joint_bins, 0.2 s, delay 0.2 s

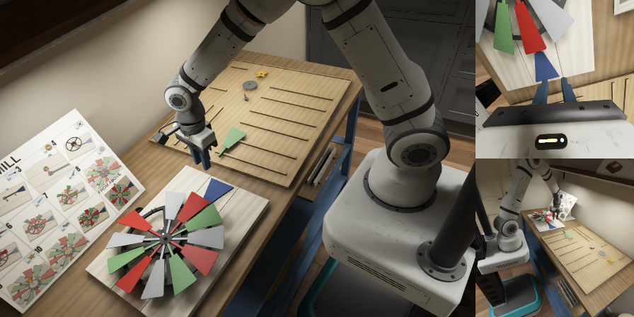R joints -27 26 109 1 44 121, 505 225 117, 0 1 -100, 100 -9 0, 26. Torso joints 512. Base. Camera -30 615 744, 51 -50 -70, -78 -61 -13

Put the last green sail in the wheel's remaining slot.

147 132 127 130 126 91 60 128 128 128 128
